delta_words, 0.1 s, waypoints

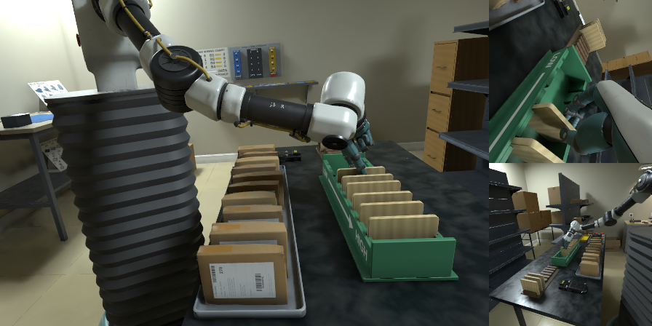R 246 255 673, 41 91 0, 7 -3 100, 5, tips 14 36 124, 24 56 125, 7 57 125, -10 43 56, -22 42 51. Base. Camera 1093, -3 31 95, 100 9 0

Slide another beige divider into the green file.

R right 0 tipright 1 open 3t500498500i500503500m500503500r500500500l500500500 B500500500
